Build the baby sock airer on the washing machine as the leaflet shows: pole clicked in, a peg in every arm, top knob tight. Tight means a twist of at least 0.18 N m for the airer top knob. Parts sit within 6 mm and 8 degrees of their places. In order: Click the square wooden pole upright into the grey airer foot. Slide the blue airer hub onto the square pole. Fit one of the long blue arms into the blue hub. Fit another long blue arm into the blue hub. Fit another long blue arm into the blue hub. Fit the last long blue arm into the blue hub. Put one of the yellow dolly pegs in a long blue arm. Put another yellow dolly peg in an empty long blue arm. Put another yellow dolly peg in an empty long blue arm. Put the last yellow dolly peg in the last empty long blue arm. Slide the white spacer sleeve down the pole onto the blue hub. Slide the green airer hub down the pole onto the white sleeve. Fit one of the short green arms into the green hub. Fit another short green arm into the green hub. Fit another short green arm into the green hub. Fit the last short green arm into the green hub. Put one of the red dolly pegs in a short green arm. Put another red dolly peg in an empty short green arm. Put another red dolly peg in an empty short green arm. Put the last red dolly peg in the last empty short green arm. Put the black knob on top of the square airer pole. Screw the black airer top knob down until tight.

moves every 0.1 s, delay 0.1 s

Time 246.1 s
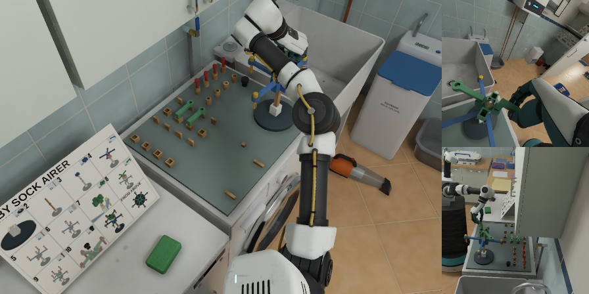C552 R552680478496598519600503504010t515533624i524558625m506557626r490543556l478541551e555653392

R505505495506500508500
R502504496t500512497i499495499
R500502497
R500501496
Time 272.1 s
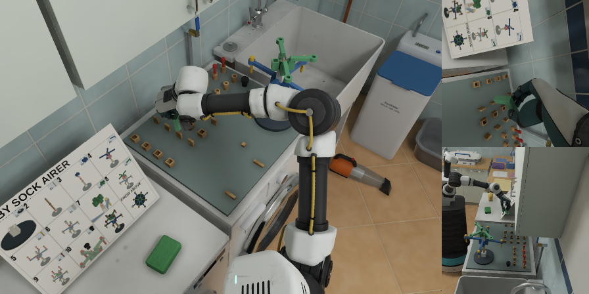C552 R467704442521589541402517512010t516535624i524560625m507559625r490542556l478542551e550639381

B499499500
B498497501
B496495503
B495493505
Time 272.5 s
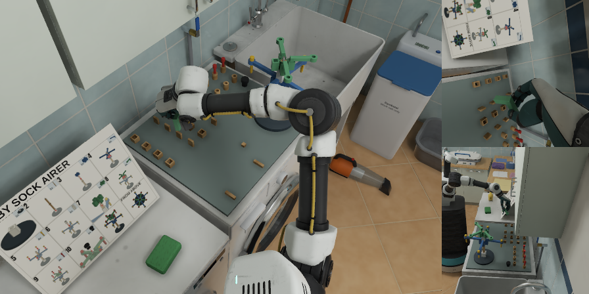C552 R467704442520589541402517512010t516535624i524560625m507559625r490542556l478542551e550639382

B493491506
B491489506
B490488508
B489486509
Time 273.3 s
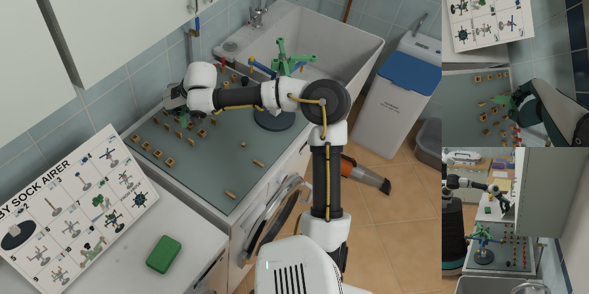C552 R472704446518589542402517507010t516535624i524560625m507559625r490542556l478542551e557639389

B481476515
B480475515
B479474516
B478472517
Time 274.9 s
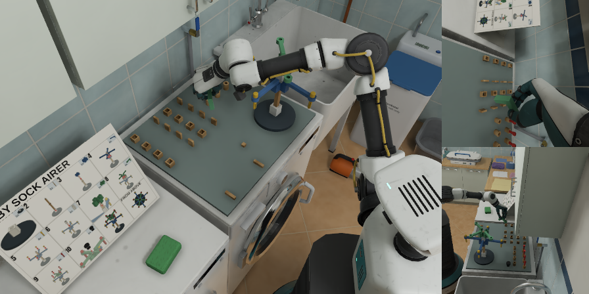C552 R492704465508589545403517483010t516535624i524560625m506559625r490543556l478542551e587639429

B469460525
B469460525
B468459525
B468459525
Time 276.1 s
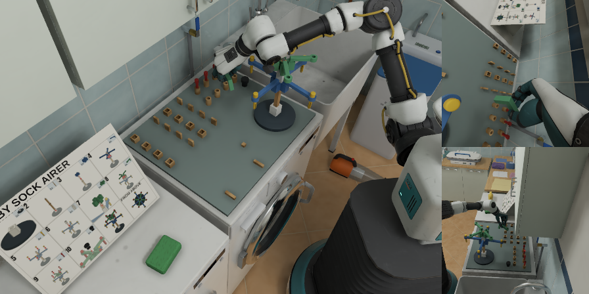C552 R506703487497589546409517462010t515535624i524560625m506559625r490543556l478542551e606639473

B472463523
B472464523
B473466521
B474466520
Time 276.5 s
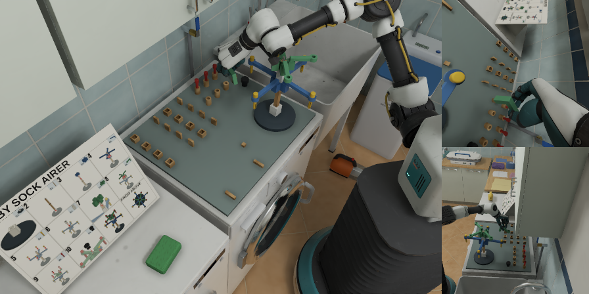C552 R508704494494589546412517456010t515535624i524560625m506559625r490543556l478542551e610639487

B475467520
B476469520
B477471519
B477472517
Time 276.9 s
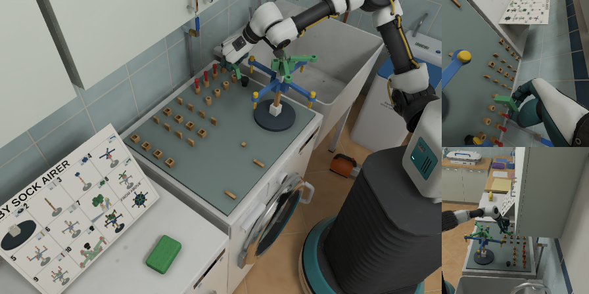C552 R511704500491589545415517450010t515535624i524560625m506559625r490543556l478542551e613639500

B479473516
B480474516
B481476515
B482478514
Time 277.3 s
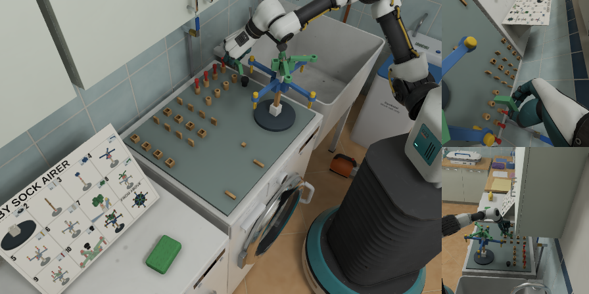C552 R512704506489589545417517446010t515535624i524560625m506559625r490543556l478542551e614639511

B484480512
B486481511
B487483510
B488485510
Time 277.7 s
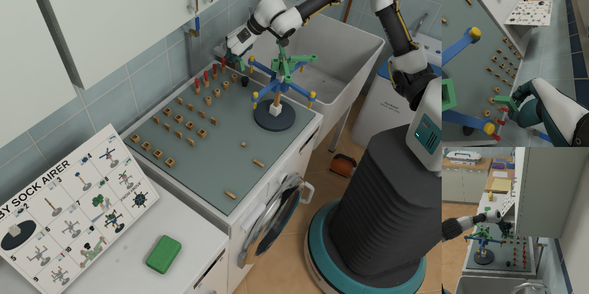C552 R514704510487589544419517443010t515535624i524560625m506559625r490543556l478542551e615638520

B490487509
B491489507
B492491505
B494493504
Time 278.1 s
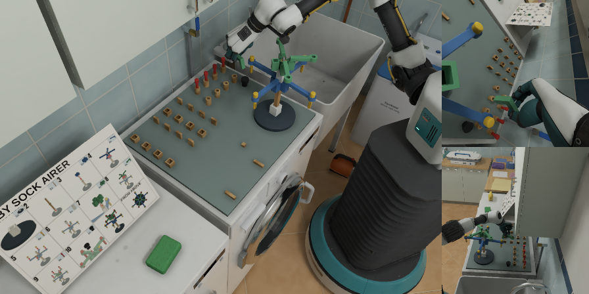C552 R514704512486589544421517441010t515535624i524560625m506559625r490543556l478542551e615638525

B496495503
B498497502
hold
hold
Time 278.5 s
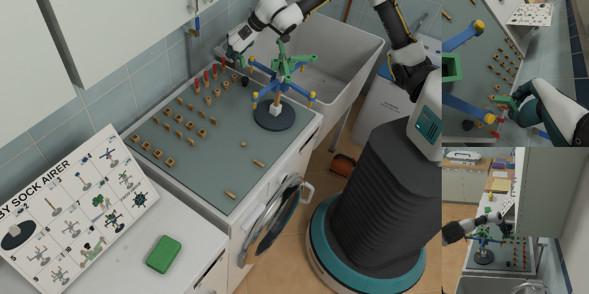C552 R514704514486589544421517441010t515535624i524560625m506559625r490543556l478542551e616639527

hold
hold
hold
hold
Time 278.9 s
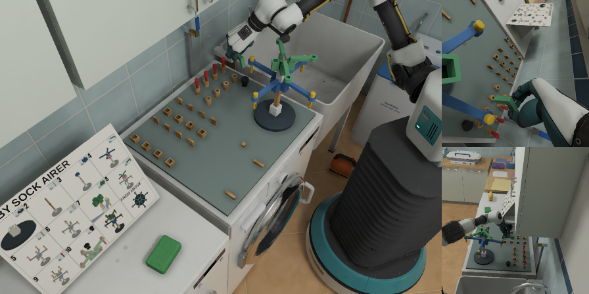C552 R514704513486589544421517441010t515535624i524560625m506559625r490543556l478542551e616639527

hold
hold
B499498505
B498496511
B498497510
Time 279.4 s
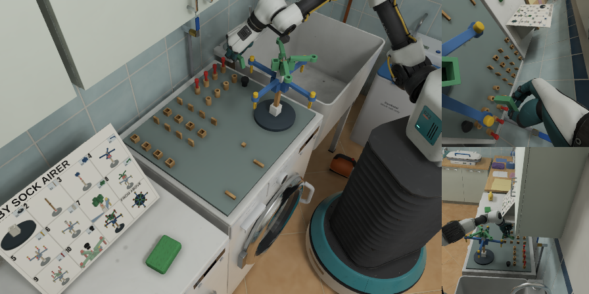C552 R514704512485589544422517440010t515535624i524560625m506559625r490543556l478542551e615639527

hold
hold
hold
hold
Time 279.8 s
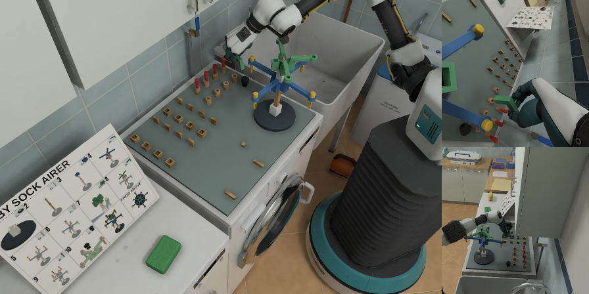C552 R513704511485589544423517439010t515535624i524560625m506559625r490543556l478542551e614639527

hold
hold
R506492497500496500500
R510484495499492501500
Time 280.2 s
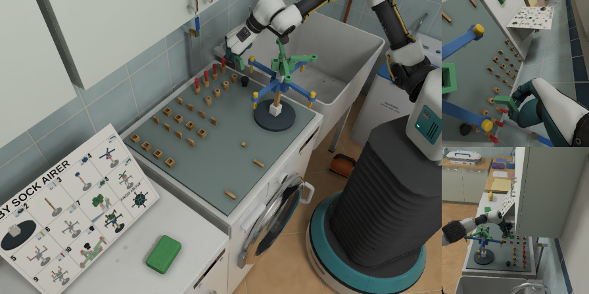C552 R513704511485589543423517439010t515535624i524560625m506559625r490543556l478542551e614639527

R515476492499488502500
R519472491498485502500
R521471490498483502500
R521471490498482503500
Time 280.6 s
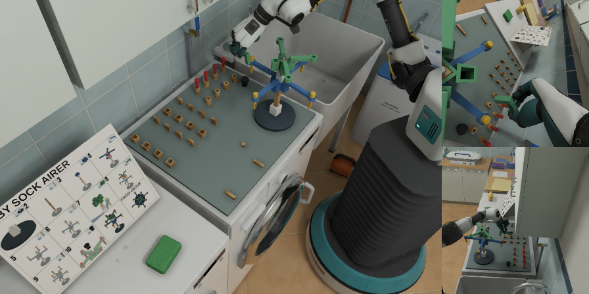C552 R518695508475589538435514425010t515535624i524560625m506559625r490543556l478542551e620637530

R521473489498482503500
R521474489498482504500
R520476489498482504500
R520478489498482504500
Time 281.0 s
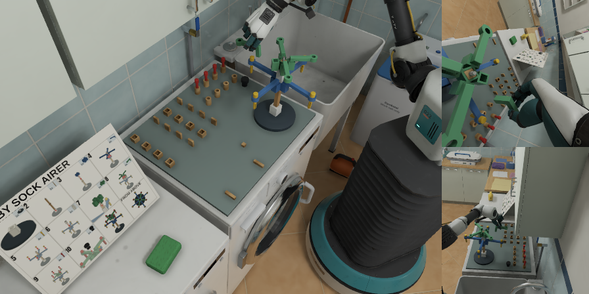C552 R526684503462588528455509411010t515535624i524560625m506559625r490543556l478542551e629635533

R520480488498482504500
R519484488497482504500
R518489487497482504500
R516494486497483504500
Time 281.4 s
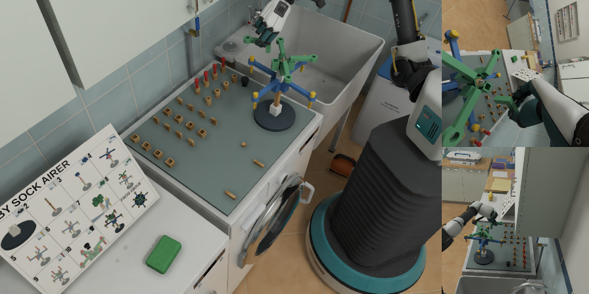C552 R533678498451586514479503402010t515535624i524560625m506559625r490543556l478542551e635636536

R515500486498483504500
R512504487498484504500
R508506491498487503500
R505505494499491501500
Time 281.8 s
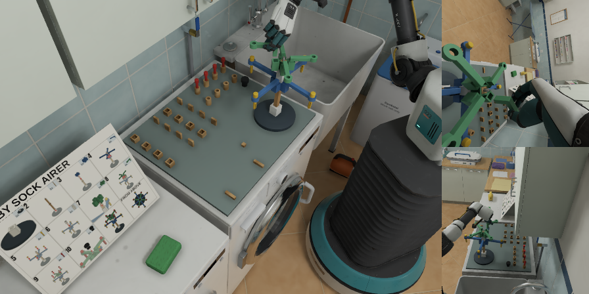C552 R538678493445583499501500400010t515535624i524560625m506559625r490543556l478542551e637639540

R503502497
R502499498500498500500
hold
hold
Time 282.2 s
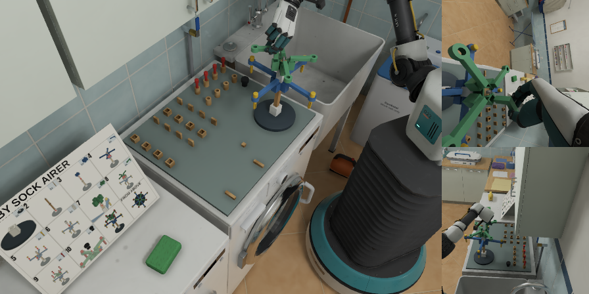C552 R538680491445583495508499400010t515535624i524560625m506559625r490543556l478542551e636640541

hold
hold
hold
R501499498
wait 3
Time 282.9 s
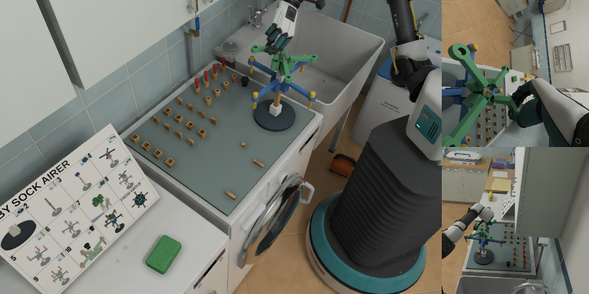C552 R538680491445583495507499400010t515535624i524560625m506559625r490543556l478542551e636640541

R501490501500501501500
R501485502501501502500
R501492500501500501500
R503505497501498498500
R502508497
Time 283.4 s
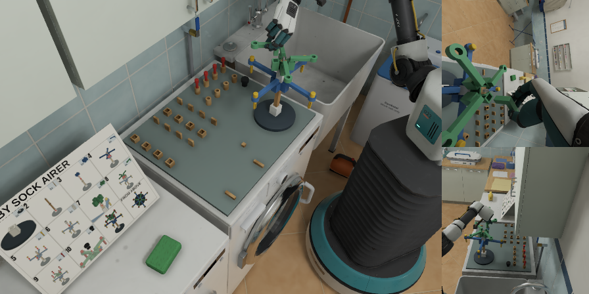C552 R538677492443582496507500400010t515535624i524560625m506559625r490543556l478542551e637638540

hold
R501499499
hold
hold
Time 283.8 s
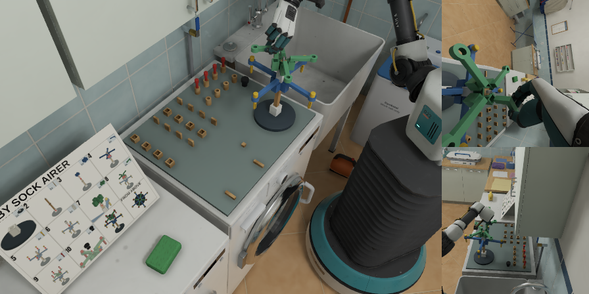C552 R538680491445584496508500400010t515535624i524560625m506559625r490543556l478542551e636639540

hold
R500500500498500498500
R500503500496500496500
R499504501496500496500
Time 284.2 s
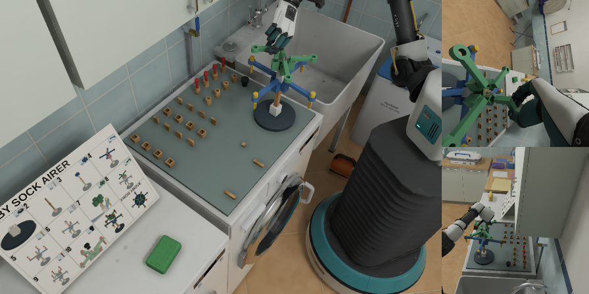C552 R538680491447584494508499400010t515535624i524560625m506559625r490543556l478542551e635639540

R499503501496500496500
R500503500
R501503499
R501501500
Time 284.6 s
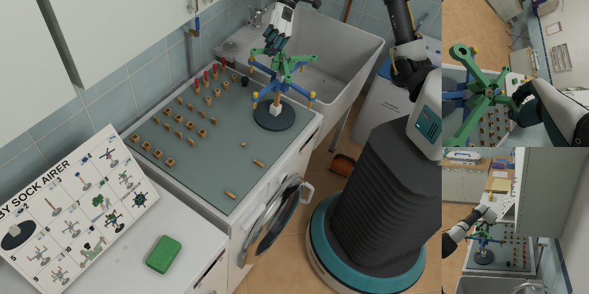C552 R538682492451586490508494401010t515535624i524560625m506559625r490543556l478542551e633641541

R500499501
R501499500501500501500
R502500498503500502500
R504500497504500504500
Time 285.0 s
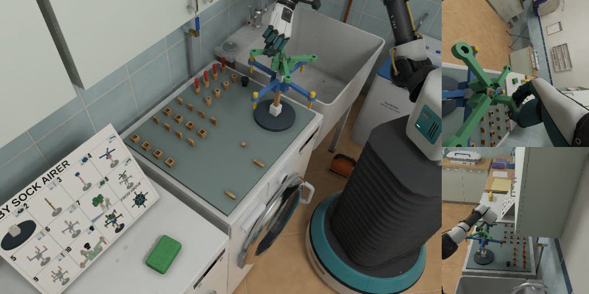C552 R538683492450586491508495400010t515535624i524560625m506559625r490543556l478542551e633642542

R505500496505500506500
hold
R502499498502500502500
hold
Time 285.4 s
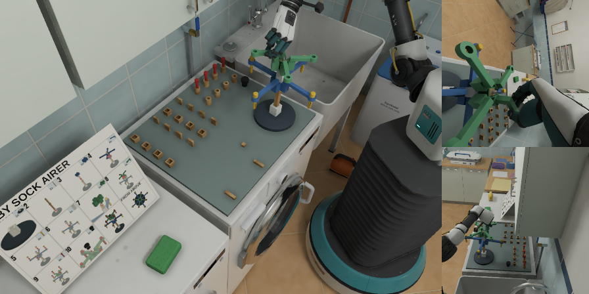C552 R539684492445584496508500400010t515535624i524560625m506559625r490543556l478542551e635643544

hold
hold
R502503499
R501509499
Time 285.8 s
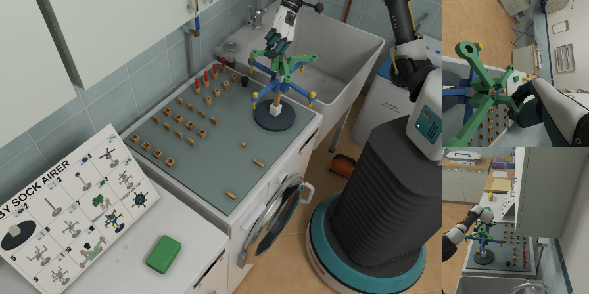C552 R538684491445583496508501400010t515535624i524560625m506559625r490543556l478542551e635643543

R501511499501500501500
R501509499
R501506499501501500500
R501504499500502500500
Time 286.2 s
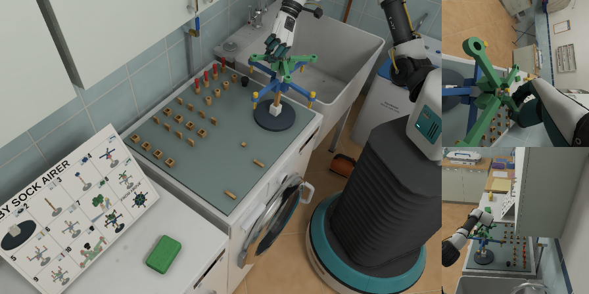C552 R538689491445583497508502400010t515535624i524560625m506559625r490543556l478542551e633649547

R501502499
hold
hold
R501498499
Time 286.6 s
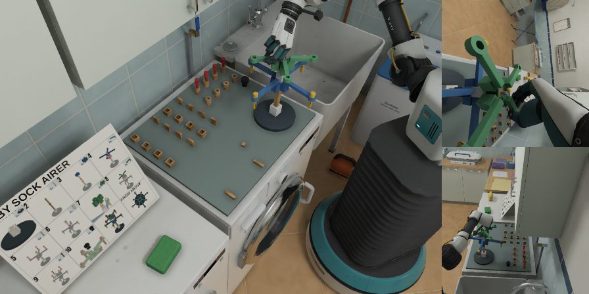C552 R538690492444583497507501400010t515535624i523560625m506559625r490543556l478542551e633653550

hold
Rt500505499i500498499m500497499
R501497499t501500500i500500501m500499500
Rt500498500i500502500m500502500
R501497499t500496500i500504500m500504500
R501493499t499490500i500511500m500512500r500499502l500499501
